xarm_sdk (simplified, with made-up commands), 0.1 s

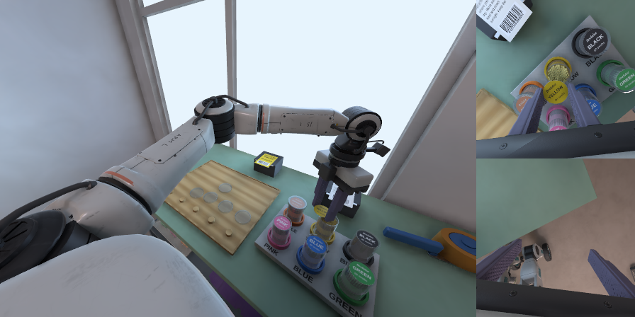R 330 -400 273, 0 -1 -100, -42 -91 1, 128. L 532 132 136, -1 0 -100, -49 -87 1, 46. Base. Camera 131 66 503, 58 63 -52, 73 -68 0
right.set_servo_cartesian([329.6, -399.9, 272.8, 179.7, -0.1, -24.8])
right.set_gripper_position(850)
left.set_servo_cartesian([532.1, 131.8, 135.9, 179.6, 0.5, -29.4])
left.set_gripper_position(305)
base.move(0.0, 0.0, 0.0)

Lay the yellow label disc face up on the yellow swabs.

right.set_servo_cartesian([329.5, -399.8, 273.1, 179.8, 0.0, -24.8])
left.set_servo_cartesian([545.0, 113.5, 134.3, 179.8, -0.1, -29.5])
left.set_gripper_position(279)
